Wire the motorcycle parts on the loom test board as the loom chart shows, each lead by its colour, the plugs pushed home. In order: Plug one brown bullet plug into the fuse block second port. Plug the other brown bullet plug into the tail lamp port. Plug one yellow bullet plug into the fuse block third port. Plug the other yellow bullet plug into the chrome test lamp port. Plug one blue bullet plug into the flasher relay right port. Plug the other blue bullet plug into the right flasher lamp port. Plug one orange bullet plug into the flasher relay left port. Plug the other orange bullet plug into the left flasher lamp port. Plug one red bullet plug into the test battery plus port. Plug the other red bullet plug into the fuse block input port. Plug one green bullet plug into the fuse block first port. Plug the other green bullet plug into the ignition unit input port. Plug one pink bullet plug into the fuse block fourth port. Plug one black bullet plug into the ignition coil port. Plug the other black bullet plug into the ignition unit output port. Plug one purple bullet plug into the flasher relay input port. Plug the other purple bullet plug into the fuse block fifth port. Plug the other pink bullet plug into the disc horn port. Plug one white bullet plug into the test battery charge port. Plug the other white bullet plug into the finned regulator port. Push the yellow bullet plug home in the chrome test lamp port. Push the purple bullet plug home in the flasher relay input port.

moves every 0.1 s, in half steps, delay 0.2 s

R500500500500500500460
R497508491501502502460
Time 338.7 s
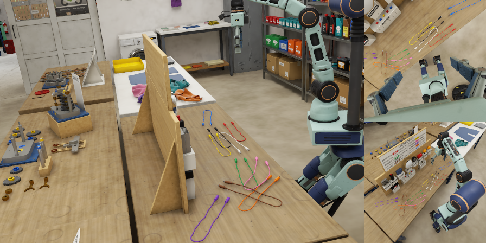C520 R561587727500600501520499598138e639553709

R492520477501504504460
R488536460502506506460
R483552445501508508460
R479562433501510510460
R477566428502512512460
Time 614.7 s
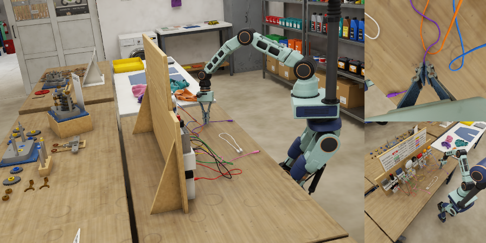C520 R517706810495598480403500524002e582581795

hold
hold
R500500500499500498526
hold
R500500500500500500500
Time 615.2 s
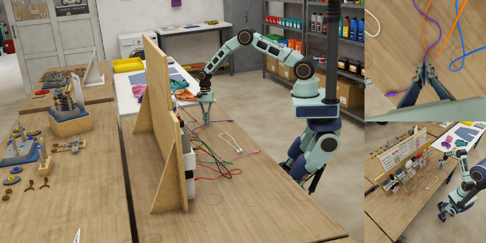C520 R517706810495598480403500523003e582581795

hold
hold
hold
R500496500
R500480500
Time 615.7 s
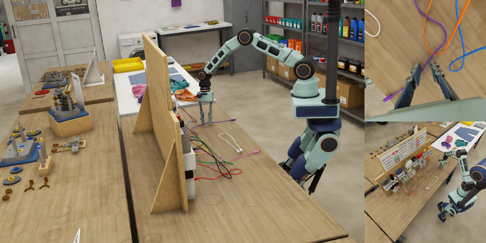C520 R517706810495598480403500523029e582581795

R500462500500498500500
R505452502498490501500
R510452505494482500500
R515460505492474501500
R517470505492468501500
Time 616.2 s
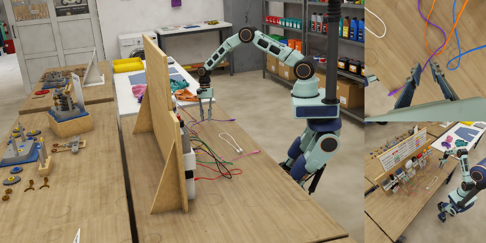C520 R518697810496598479402500518029e585577796

R520476508492466501500
R524480508489464500500
R526486508489466498500
R526488508490466497500
R528490507491466499500
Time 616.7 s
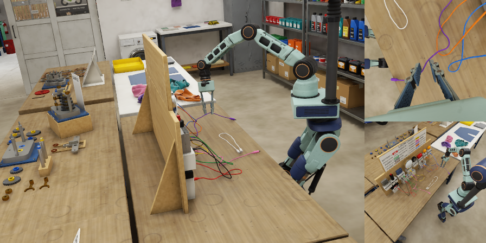C520 R523690812504595471401500487029e588577801

R531494508490466497500
R529494509492466496500
R528496507492466494500
R530496506492466494500
R530500506492466494500
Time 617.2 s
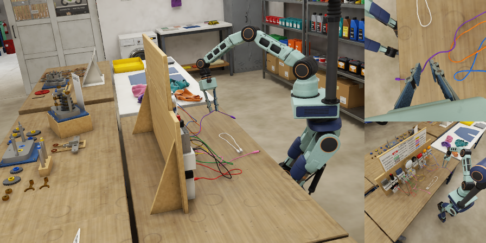C520 R531688815517593466410500456029e588581805

R530498506492466494500
R529500505494466494500
R528500507494466494500
R529500505494466494500
R530502506495466491500
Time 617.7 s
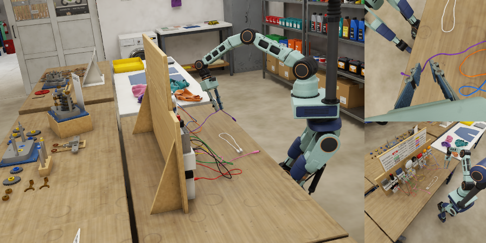C520 R539687817533589468429500429029e587585807

R532502506495466491500e495512504
R532504508495466491500e503514516
R536504511497466491497e512518528
R534508511499468490508e518522532
R532510512499474492500e515522531
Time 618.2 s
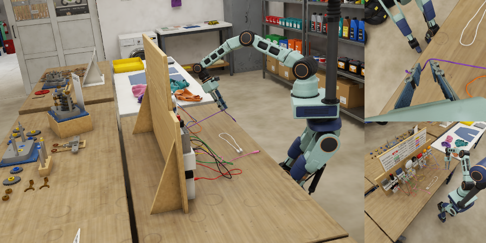C520 R546688817547585475455499411030e587588809

R518516504499484496500e510518522
R507520502
R503516501
hold
hold
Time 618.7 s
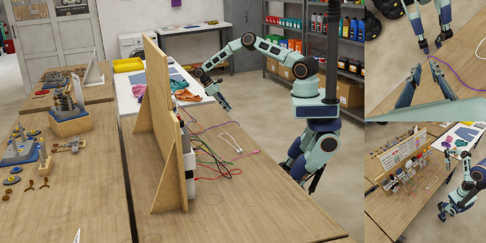C520 R551692819555582483470500405028e589593814

hold
hold
hold
hold
hold
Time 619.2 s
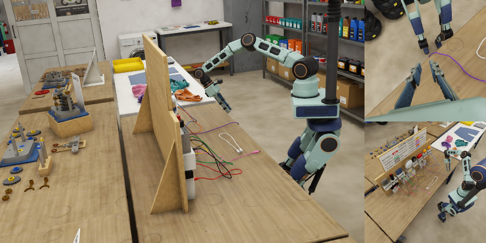C520 R551692819555582483470500405028e589593814

hold
hold
hold
hold
hold
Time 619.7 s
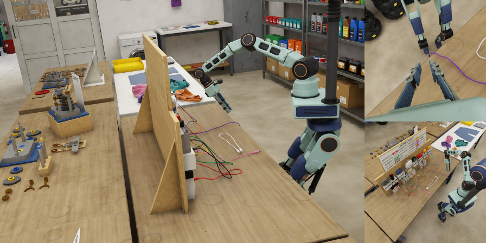C520 R551692819555582483470500405028e589593814

hold
hold
hold
hold
hold
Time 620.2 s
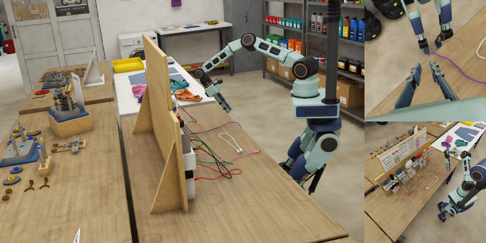C520 R551692819555582483470500405028e589593814

hold
hold
hold
hold
hold
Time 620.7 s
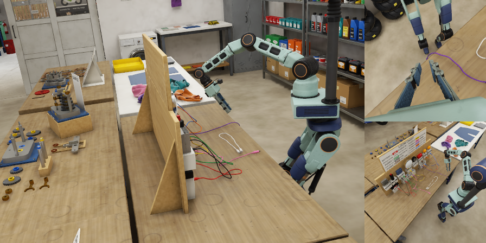C520 R551692819555582483470500405028e589593814

hold
hold
hold
hold
hold
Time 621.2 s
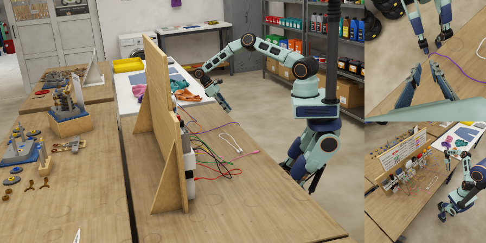C520 R551692819555582483470500405028e589593814

hold
hold
hold
hold
hold
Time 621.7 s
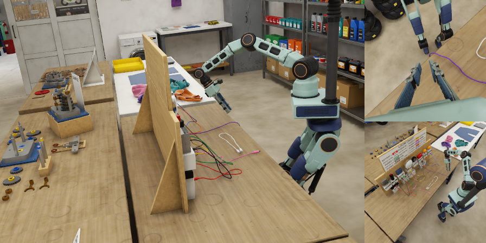C520 R551692819555582483470500405028e589593814

hold
hold
hold
hold
hold
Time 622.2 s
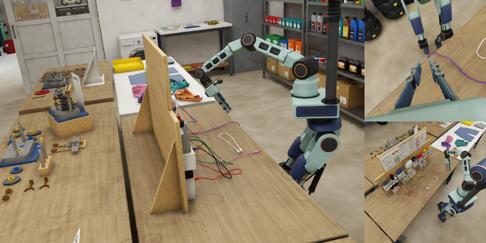C520 R551692819555582483470500405028e589593814

hold
hold
hold
hold
R501500491501494504510
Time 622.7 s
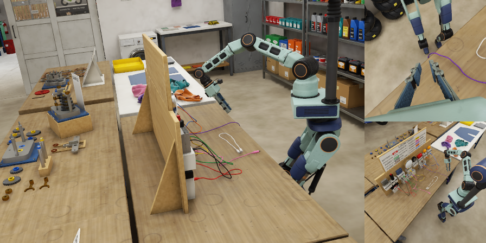C520 R551692819555582483470500405028e589593814

R502500482503488508500
R505500473503484514500
R506502468504480518500
R509502465503476520500
R508504461502474523500e533448492
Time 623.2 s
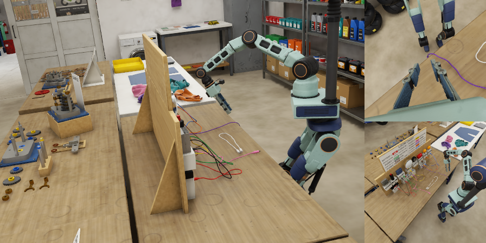C520 R552692815550586490479500402038e592584812

R508508463502474523500e535456496
R509512465502474523500e534462499
R508518469499474522500e531472504
R506524475497476520500e529484509
R504534482497482516500e520504521
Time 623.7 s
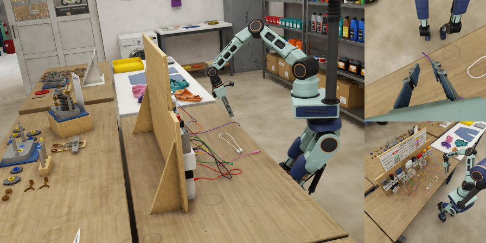C520 R555695804531595502504501400038e601572811

R503538490498488511500e510520528
R502536495e501522521
R502526499e494516508
R500514500e494508502
Re498504501
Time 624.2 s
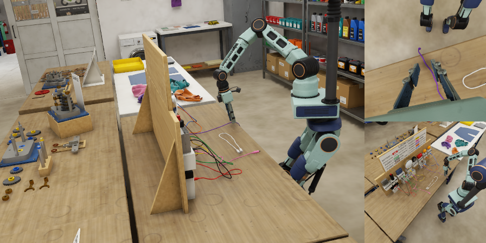C520 R556704801520598504517500401038e603575816

hold
R500498500500500500463
hold
hold
hold
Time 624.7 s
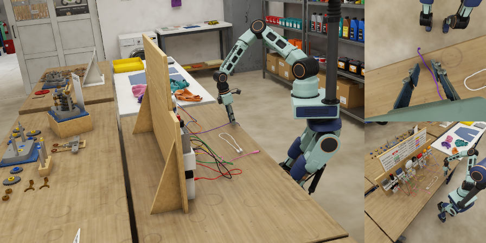C520 R555705801520598504517500401034e603576816

hold
hold
hold
hold
hold
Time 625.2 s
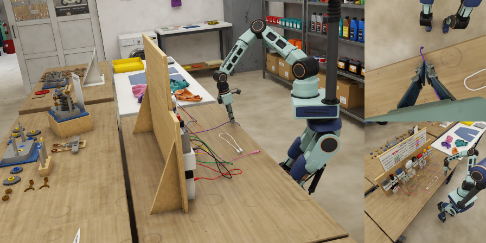C520 R556705801520598504517500401003e603576816

hold
hold
hold
hold
hold
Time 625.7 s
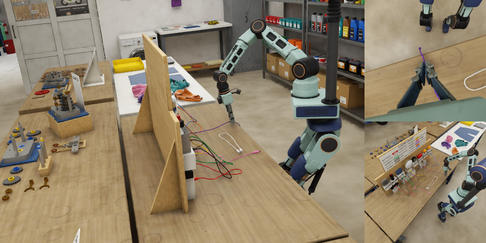C520 R556705801520598504517500401003e603576816

hold
hold
R495482493
R491460486500502500500
R487438475500512500500
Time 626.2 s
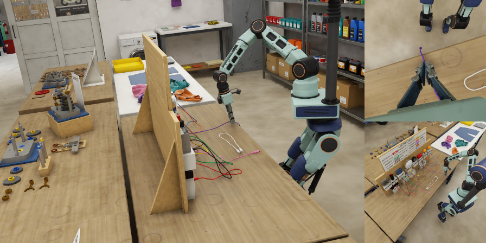C520 R556704801521598503517500401003e603575815

R482428466500524500500
R478428457500532500500
R478434449500536500500
R476440443499538498500
R476446438499538498500
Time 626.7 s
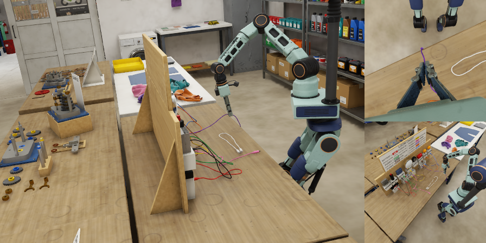C520 R551687792520598500498501400003e606565808

R475452435498536501500
R475456430498536501500
R477460428500538500500
R477464428500538500500
R478468425498536501500
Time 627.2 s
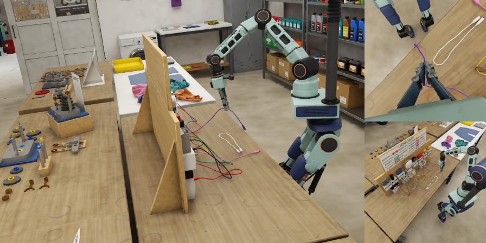C520 R544673774519598493463500407003e604560798

R480472424498536501500
R482476419498538501500
R485478416500536500500
R488482417500536500500
R490488417498538501500
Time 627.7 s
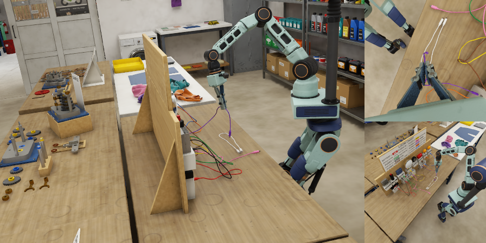C520 R539665752515598487433500426003e602556788

R492492416498538501500
R494494415500536500500
R495496413500536500500
R495500415498538501500
R496506417498538501500
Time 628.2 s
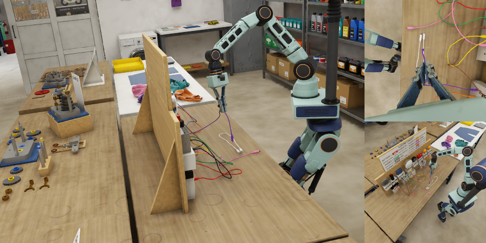C520 R537662729510598482411501454003e599554776

R495516419500536500500
R491532433501532502500
R489548455499526503500
R488566496498514501500
R486582532
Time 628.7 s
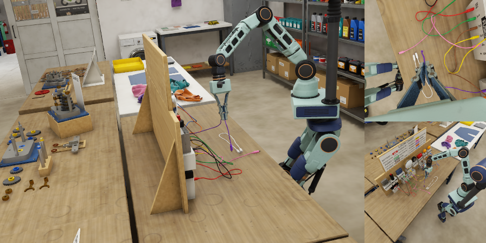C520 R535667708503598480401500485003e594555765

R486584558
R487580572
R489574576501502502500
R490572575
R490564569
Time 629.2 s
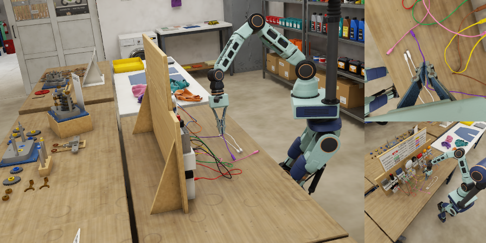C520 R532689720503598479401500489003e586565772

R491554558
R494540542
R497526527
R500512511
hold
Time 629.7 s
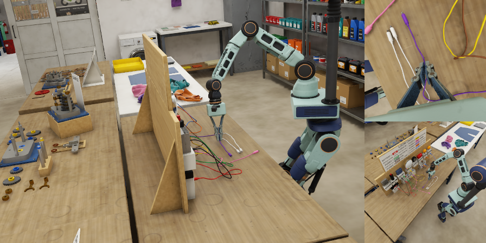C520 R529704735502598479401500490003e581572780

hold
R500498500
R500500500500500500525
R500500500
hold
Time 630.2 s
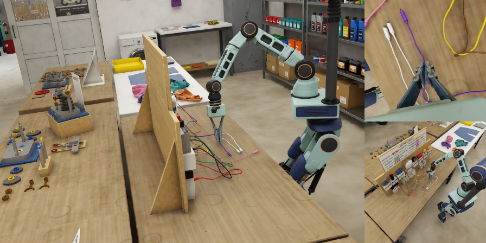C520 R529704736502598480401500490003e581572780

hold
hold
hold
R500496500
R500480500
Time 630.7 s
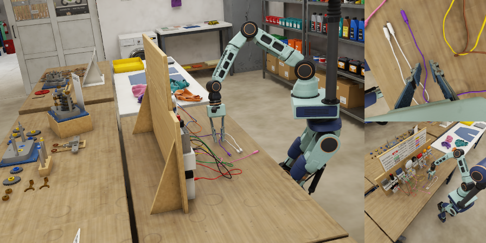C520 R529705736502598480401500490028e581573780

R501458497498500501500
R504440482491498499500
R508434461484494497500
R515446433476492498500
R523464409471492495500
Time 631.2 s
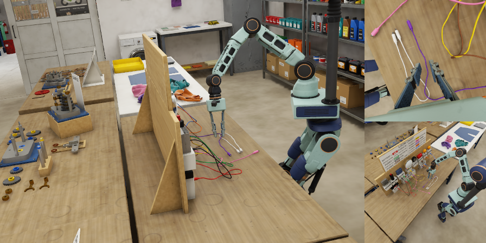C520 R530692732503596474401500488028e586567782

R525482396468492494500
R523496397468492494500
R521506408471494495500
R516514426475496496500
R511520454
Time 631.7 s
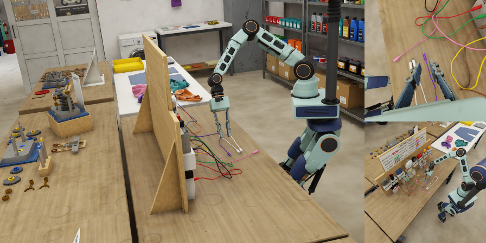C520 R537688706510586450402500481028e583575788

R504524482496498499500
R502516495
R500506500498500501500
hold
hold
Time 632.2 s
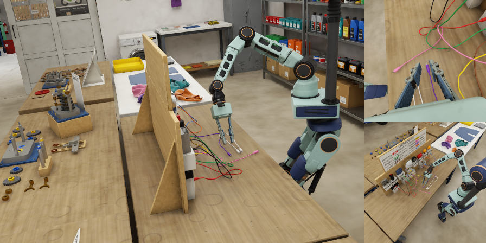C520 R538692700511582444402499479028e579581789

R499518503500498500500
R499538503500496500500
R499548503500494500500
R499548503500494500500
R499542503
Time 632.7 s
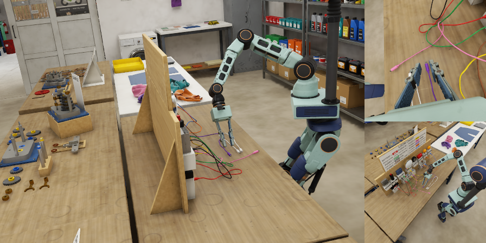C520 R538699700513582444403499476028e576586789

R500534500
R500522500
R500514500
hold
hold
